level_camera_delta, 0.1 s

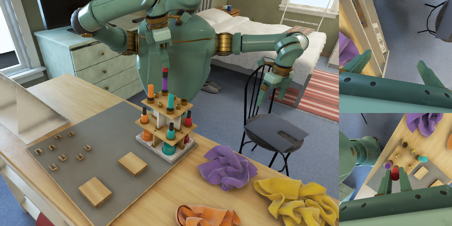R 1 295 700, 20 98 5, 20 1 -98, 17. L 430 460 761, 0 100 0, 88 0 48, 110. Camera 634, 3 58 81, 100 -5 0

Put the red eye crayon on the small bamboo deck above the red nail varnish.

R547509481499508500483 L500500500500500500500
